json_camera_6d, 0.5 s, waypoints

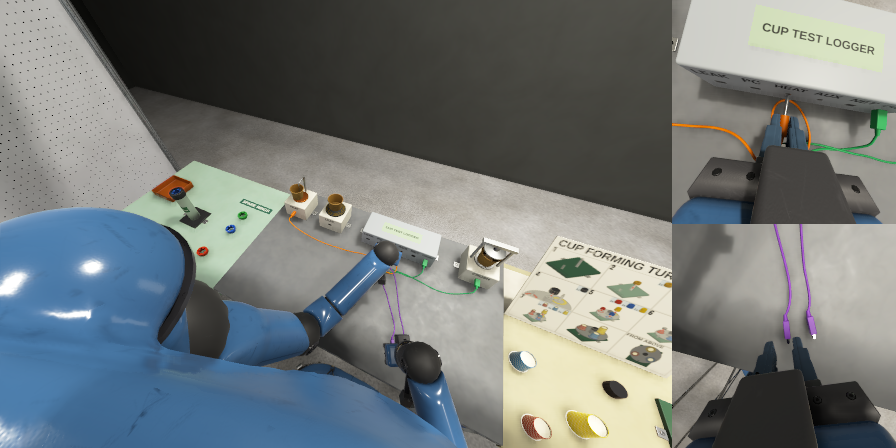R 176 377 669, 0 41 91, 100 -1 1, 26. L 200 123 882, 23 16 96, 90 34 -27, 12. Base. Camera 815, 0 -63 -78
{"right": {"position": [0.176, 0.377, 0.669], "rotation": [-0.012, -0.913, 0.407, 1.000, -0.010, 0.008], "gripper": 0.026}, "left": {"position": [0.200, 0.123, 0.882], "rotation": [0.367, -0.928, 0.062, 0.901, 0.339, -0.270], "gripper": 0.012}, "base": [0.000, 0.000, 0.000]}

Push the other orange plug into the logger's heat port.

{"right": {"position": [0.176, 0.377, 0.669], "rotation": [-0.012, -0.913, 0.407, 1.000, -0.010, 0.007], "gripper": 0.026}, "left": {"position": [0.212, 0.102, 0.898], "rotation": [0.366, -0.928, 0.062, 0.902, 0.338, -0.270], "gripper": 0.000}, "base": [0.000, 0.000, 0.000]}
